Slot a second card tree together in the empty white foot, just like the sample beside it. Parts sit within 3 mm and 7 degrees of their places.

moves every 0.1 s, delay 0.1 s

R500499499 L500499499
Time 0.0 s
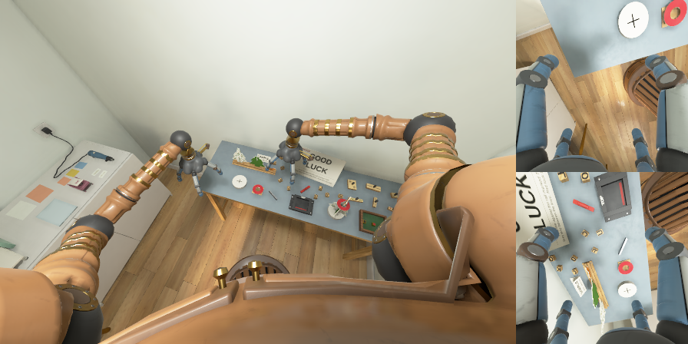C558 R538700389500600500402500480195t500390679i609500679m500609679r391500679e623589343 L419702371500600500598500521195t500610679i610500679m500390679r390500679e370637279

R498498501500502500500t500506500i494500500m500494500r506500500 L495496499
R494496504500505500500t500512500i489500500m500489500r511500500 L488491498
R489493507500509500500t500511500i489500500m500489500r511500500 L479484497
R485490511500513500500t500508500i489500500m500489500r511500500 L470478497e485488496
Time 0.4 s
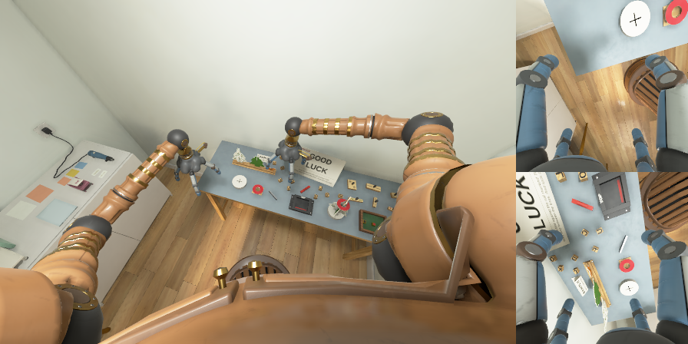C558 R536699391500600500401500485181t500400679i600500679m500600679r400500679e621590343 L415700371500600500598500521195t500610679i610500679m500390679r390500679e369637278

R482489514500515500500t500505500i489500500m500489500r511500500 L464474497e482485495
R480488516501517500500t500505500i489500500m500489500r511500500 L462473497e482484495
R480488516501518500500t500506500i489500500m500489500r511500500 L463474496e483485495
R481488517500518500500t500507500i489500500m500489500r511500500 L465474496e485485496
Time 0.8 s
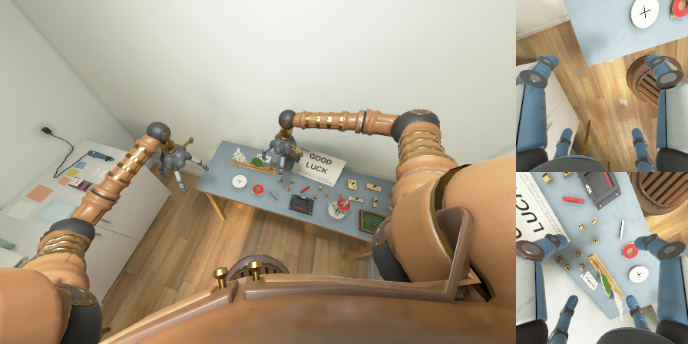C558 R529695397500600500400500509159t500408679i587500679m500587679r413500679e616590347 L400689370500600500598500521195t500610679i610500679m500390679r390500679e362631274

R481488517500517500500t500508500i489500500m500489500r511500500 L473478497e489487498
R481488517500517500500t500509500i489500500m500489500r511500500 L481484498e492489500
R481489517501517500500t500509500i489500500m500489500r511500500 L490492498
R481489517501518500500t500509500i488500500m500488500r512500500 L496497499
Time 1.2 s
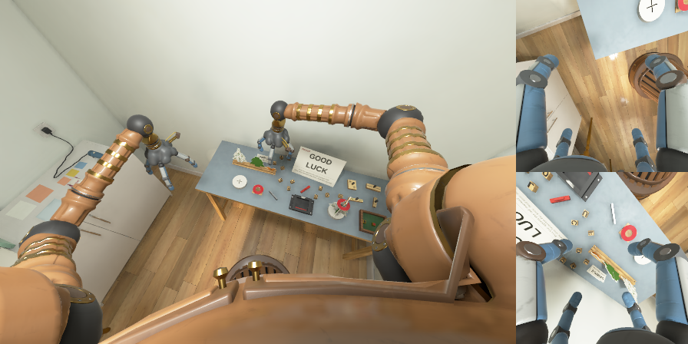C558 R520690405500600499407500536135t500419679i573500679m500573679r427500679e607591352 L390681369500600500598500521195t500610679i610500679m500390679r390500679e356626271

R481489517501518500500t500509500i488500500m500488500r512500500
R481489517500517500500t500509500i488500500m500488500r512500500e474498512
R481490517500517500500t500511500i487500500m500487500r513500500e473497512
R480489517501518500500t500512500i487500500m500487500r513500500e474498510
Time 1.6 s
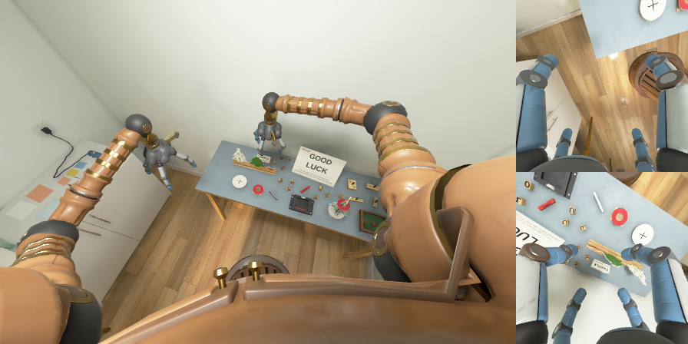C558 R511685413500600499420501559108t500431679i559500679m500559679r441500679e597590356 L389680369500600500598500521195t500610679i610500679m500390679r390500679e356626271

R480490517501518500500t500512500i487500500m500487500r513500500e471500510
R480491517501517500500t500513500i488500500m500488500r512500500e471500509
R482494516501516500500t500513499i494500499m500494499r506500499e472500508
R483496515501515500500t500513499i495500499m500495499r505500499
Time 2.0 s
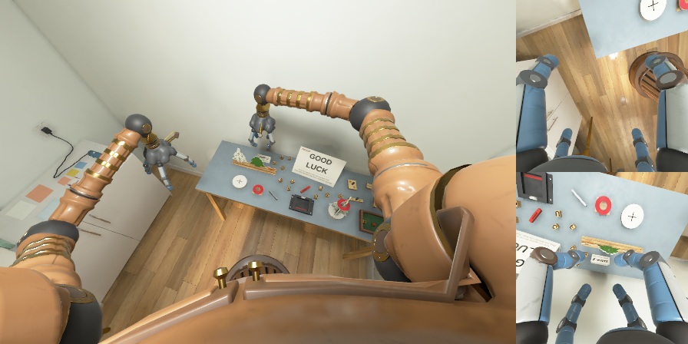C558 R502682421500600499439501579076t500447679i543500679m500543679r457500679e587589360 L389680369500600500598500521195t500610679i610500679m500390679r390500679e356626271

R487499512501513501500t500503499i494500498m500494498r506500498 L501498499
R492502507501509501500t500510496i481500493m500481493r519500493
R497502503501505500500t500504501i500500501m500500501r500500501
Rt500501501
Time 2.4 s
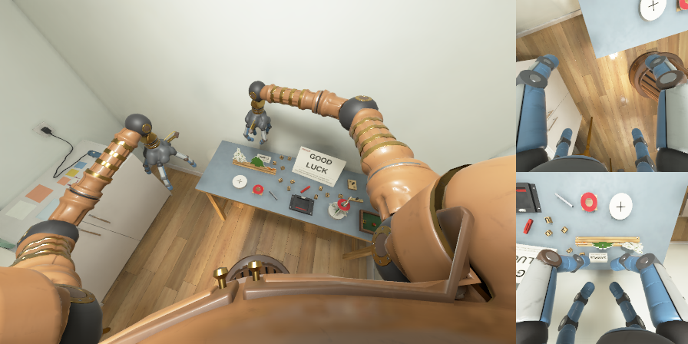C558 R497682426500600500453500588052t500459677i531500675m500531675r469500675e579590362 L389680369500600500598500521195t500610679i610500679m500390679r390500679e356626271

Rt500500502
hold
Ri501500500m500501500r499500500
hold
hold
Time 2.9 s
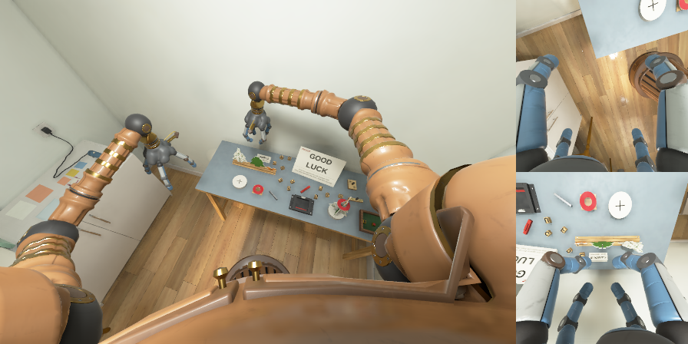C558 R497682426500600500453500589059t500460679i539500679m500539679r461500679e578590362 L389680369500600500598500521195t500610679i610500679m500390679r390500679e356626271

R502498498 L502498498
hold
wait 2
R501500499 L501500499
R501504499e494505501 L501504499e501504504
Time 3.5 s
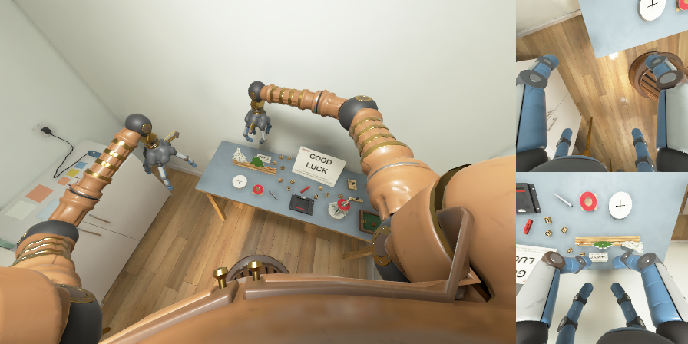C558 R497682426500600500453500588059t500460679i539500679m500539679r461500679e578590362 L390680369500600500598500521195t500610679i610500679m500390679r390500679e356626271

R501511499e494511501 L501510499e501510504
R501517499e494519501 L501517499e501517504
R501522499e494524500 L501523499e502521503
R501526499e494526500 L501526499e503523502
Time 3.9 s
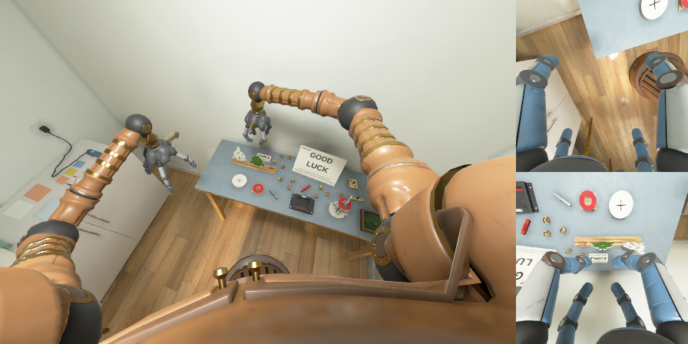C558 R497682426500600500453500588059t500460679i539500679m500539679r461500679e578590362 L389680369500600500598500521195t500610679i610500679m500390679r390500679e356626271

R501523499e494523500 L501522499e502521503
R501519498e495521501 L501519498e501519504
R501518498e496521501 L501518498e501519504
R502519498e495522501 L501519498e501520504
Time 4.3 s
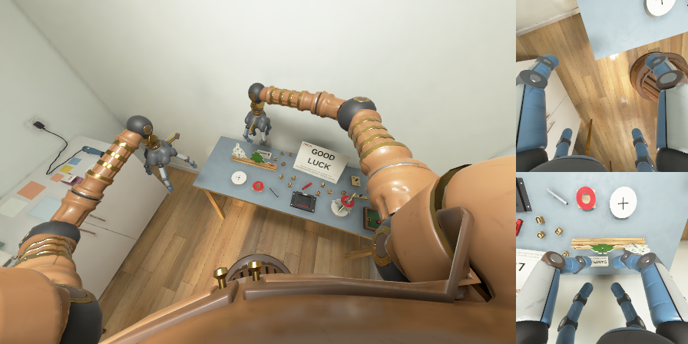C558 R497684426500600500453500588059t500460679i539500679m500539679r461500679e578591362 L390682369500600500598500521195t500610679i610500679m500390679r390500679e356627270

R501520499e495523501 L501520499e501520504
R501520499e495523501 L501520499e501520504
R501521499e495523501 L501520499e502520504
R501518499e495521501 L501517499e501519504
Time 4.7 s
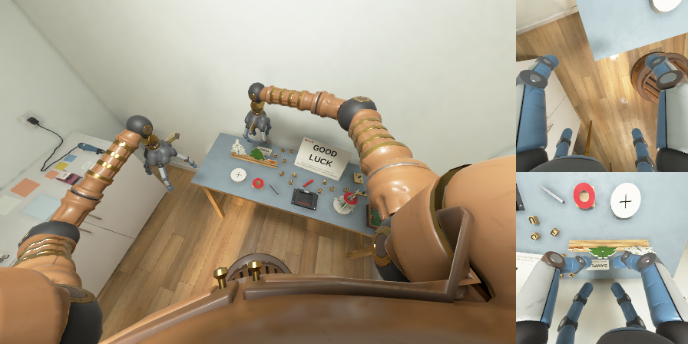C558 R497684426500600500453500588059t500460679i539500679m500539679r461500679e578591362 L389682369500600500598500521195t500610679i610500679m500390679r390500679e356626270

R501511499e496517501 L501512499e500516505
R501504498e497509501
hold
hold
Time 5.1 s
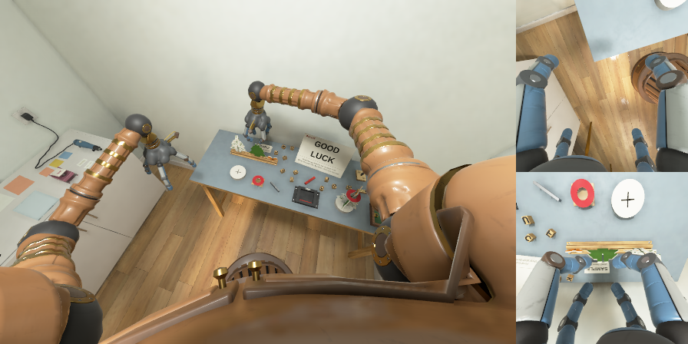C558 R497682426500600500453500588059t500460679i539500679m500539679r461500679e578590362 L390680368500600500598500521195t500610679i610500679m500390679r390500679e356626271

hold
hold
R500506500t500503500i497500500m500497500r503500500
R500514500t500508500i491500500m500491500r509500500
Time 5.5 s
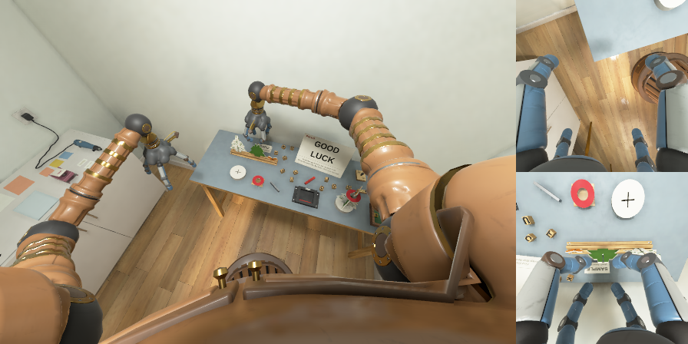C558 R497682426500600500453500588059t500460679i539500679m500539679r461500679e578590362 L389680369500600500598500521195t500610679i610500679m500390679r390500679e356626271

R500519499500499500500t500512500i488500500m500488500r512500500
R500522498t500512500i487500500m500487500r513500500
R500522498t500502500i497500499m500497499r503500499
R500521499500500501500t500506497i490500495m500490495r510500495e489510499
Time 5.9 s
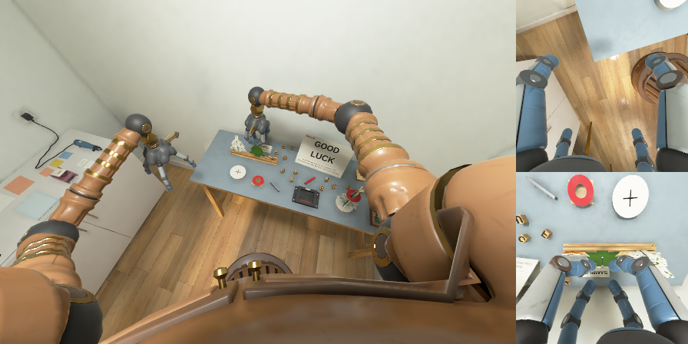C558 R497690426500600500453500588036t500472679i528500679m500528679r472500679e576594362 L389680369500600500598500521195t500610679i610500679m500390679r390500679e356626271

R501521499t500505500i495500500m500495500r505500500
R501519499t500505498i494500498m500494498r506500498
R501516498t500508496i489500494m500489494r511500494
R501513498t500499501i501500501m500501501r499500501
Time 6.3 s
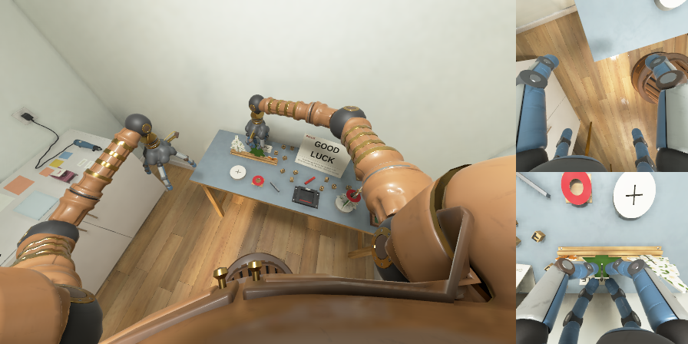C558 R496699426500600499453500588024t500478678i521500678m500521678r479500678e573599361 L389680369500600500598500521195t500610679i610500679m500390679r390500679e356626271

R501507499t500502500i496500499m500496499r504500499
Rt500507497i491500496m500491496r509500496
Rt500512494i484500491m500484491r516500491
Rt500506497i491500495m500492495r508500495
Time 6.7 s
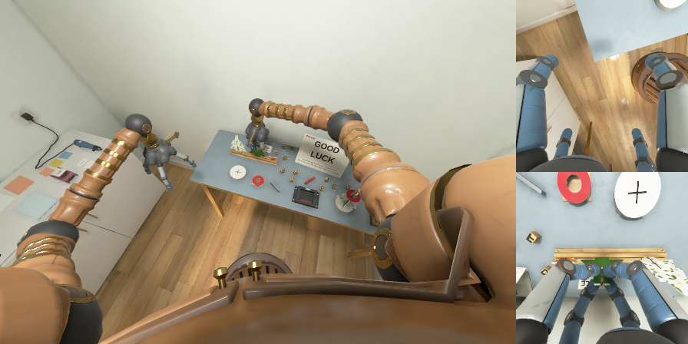C558 R496703426500600500453500588012t500483676i514500674m500514674r486500674e572601360 L389680369500600500598500521195t500610679i610500679m500390679r390500679e356626271

Rt500505497i489501494m500490494r511500494
Rt500505497
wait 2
R501491499
R501482499m501490494
R501471498e502485505
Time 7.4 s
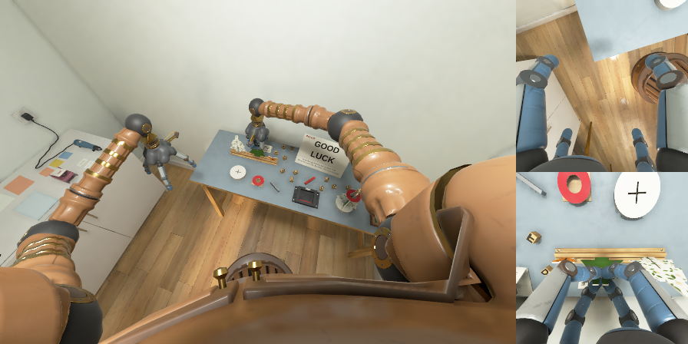C558 R496702426500600500453500588006t500486674i512499674m500512673r488500674e573601360 L389680369500600500598500521195t500610679i610500679m500390679r390500679e356626271

R498465495
R488471485500499500500i490502493
R476482473499498500500
R469491466499498500500e487499503
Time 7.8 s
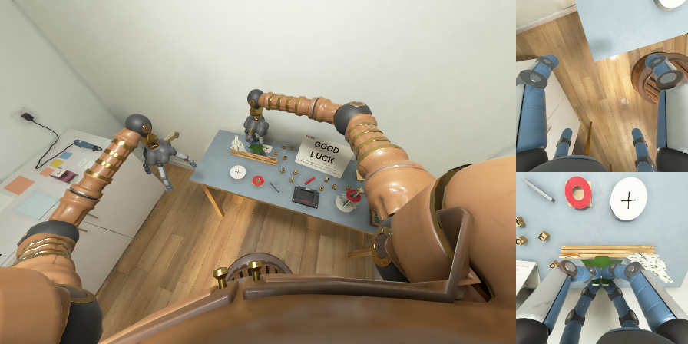C558 R494689423499600500452500588006t500486674i512499674m500512673r488500674e576594362 L389680369500600500598500521195t500610679i610500679m500390679r390500679e356626271

R467497464499498500500i490502494e484500503
R468502464499498500500e482504502
R469504465499498500500e480507501
R472507469e480509500
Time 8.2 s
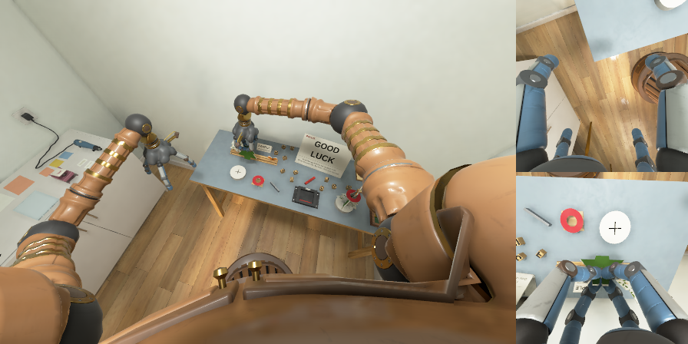C558 R480688408500600499450500586006t500486674i512499673m500512673r488500674e572594362 L389680369500600500598500521195t500610679i610500679m500390679r390500679e356626271

R477510474499499501500e482509499
R485511481499499501500
R493510489499499500500
R498506495
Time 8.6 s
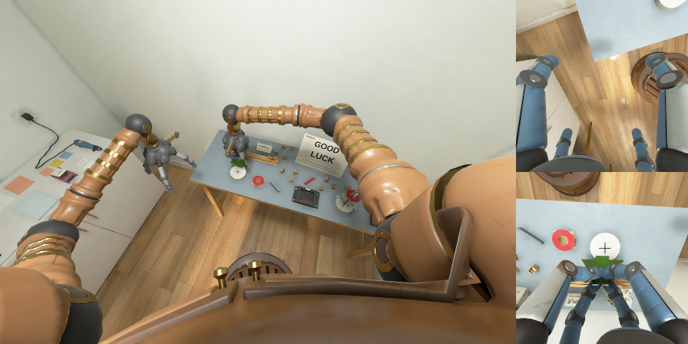C558 R470692397500600498448501585006t500486674i512499673m500512673r488500674e566597362 L390680369500600500598500521195t500610679i610500679m500390679r390500679e356626271

hold
R501499499500500501500r511500493
Ri490503494
hold
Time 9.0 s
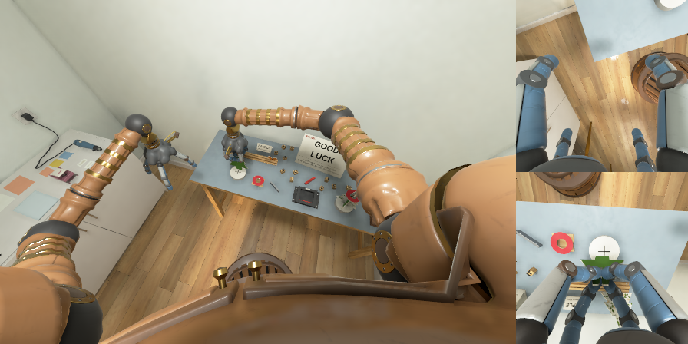C558 R469694396500600498448502585006t500486674i512499673m500512673r488500674e565599362 L390680369500600500598500521195t500610679i610500679m500390679r390500679e356626271

R500501499
R498503498500500499500
R498503497
R498503497
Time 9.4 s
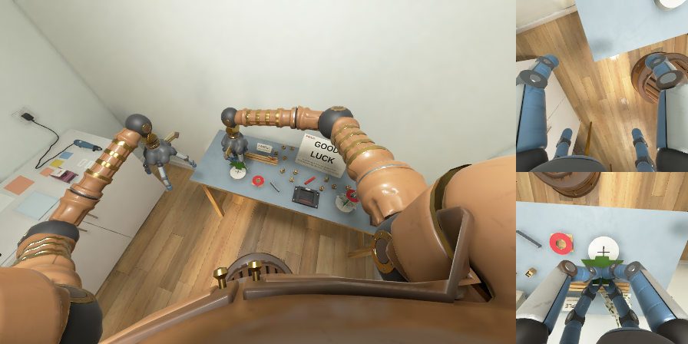C558 R468695396500600498448502585006t500486674i512499673m500512673r488500673e563599362 L389680369500600500598500521195t500610679i610500679m500390679r390500679e356626271

R498503498500499499500
R498503498
R498503498
R499504498
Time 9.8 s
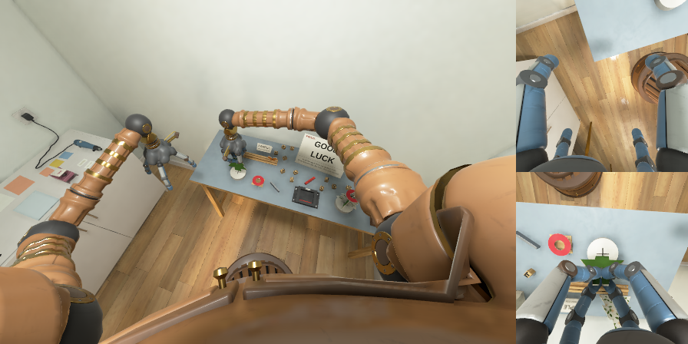C558 R467696395501600497447503585006t500486674i512499673m500512673r488500673e561600362 L390680369500600500598500521195t500610679i610500679m500390679r390500679e356626271

R500504498
R501504499500500500500
R501504499
R501504499
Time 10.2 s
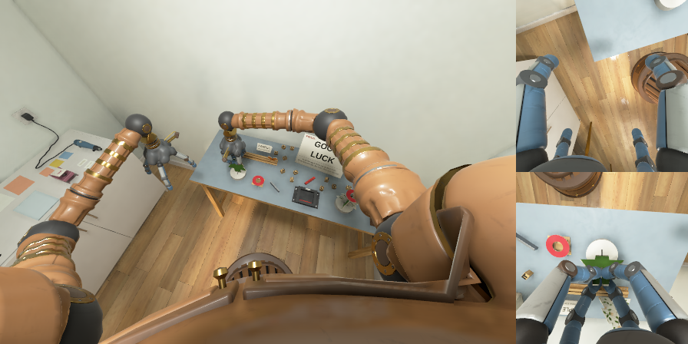C558 R466698395502600497447503585006t500486674i512499673m500512673r488500673e560601361 L390680369500600500598500521195t500610679i610500679m500390679r390500679e356626271

R501504499
R501505499
R501505499
R502504499
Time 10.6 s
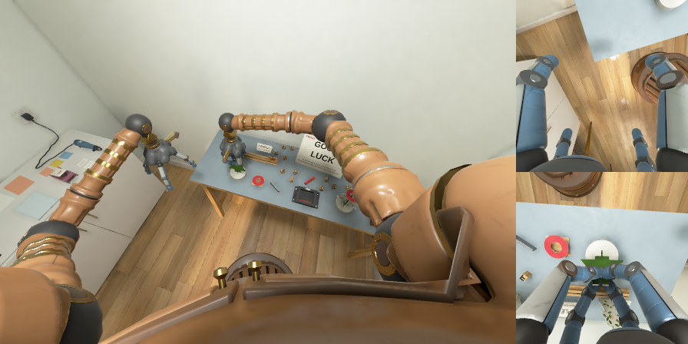C558 R466701395502600497447503585006t500486674i512499673m500512673r488500673e560602361 L390680369500600500598500521195t500610679i610500679m500390679r390500679e356626271

R501504499
R501504499
R501502499
hold
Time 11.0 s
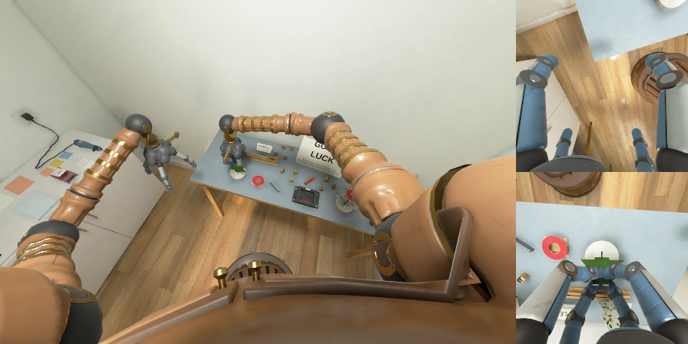C558 R466703395502600497447503585006t500486674i512499673m500512673r488500673e559604360 L390680369500600500598500521195t500610679i610500679m500390679r390500679e356626271

hold
Rt500502498i495502497m501495497r506500496
Rt500501500i499500500m500499500r501500500
Rt500499500i501500500m500501500r499500500
Rt500498500i502500500m500502500r499500500
Rt500498500i502501500m500502500r498500500
Rt500497500i503501500m500503500r497500500
Rt500491502i510501502m501511502r489500502
Rt500490503i512501504m501512504r488500504
